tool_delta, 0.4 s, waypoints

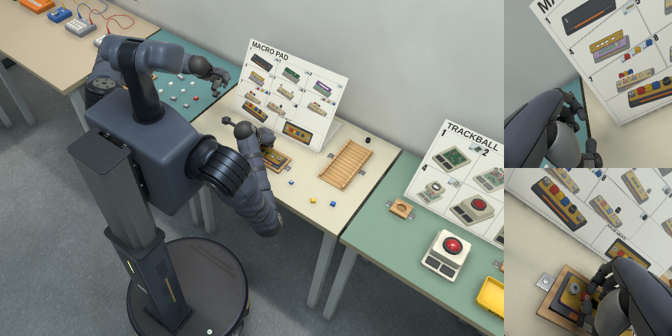R 24 1218 1057, 1 100 1, 63 -1 78, 3, tips 18 33 106, 18 58 108, 6 45 63, -10 43 56, -22 42 51. L -128 1123 1274, 0 100 1, -47 1 -88, 17, tips 17 -24 106, 17 -70 108, 6 -43 74, -10 -40 66, -21 -39 59. Base. Camera 1236, -1 78 62, 100 1 0

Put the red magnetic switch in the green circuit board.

R500500496501500500504t500497500i500503500m500500499r500500500l501499501 L511508503500500500500t500500500i500499500m500500500r500500500l500500500 B500500500
